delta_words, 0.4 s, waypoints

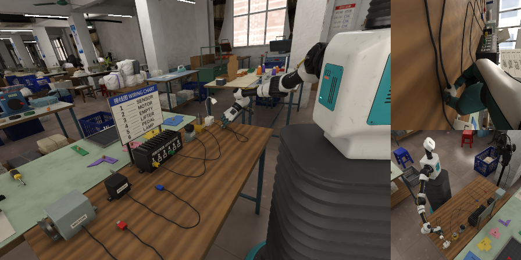R 152 536 1146, -56 78 28, -45 0 -89, 5, tips 23 33 124, 15 61 126, 7 45 63, -10 43 56, -22 42 51. Base. Camera 563, -4 43 90, 100 9 0

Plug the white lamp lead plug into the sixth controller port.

R down 11 tipaway 0 close 5t495518494i504477492m500500500r500500500l501499501 B500500500
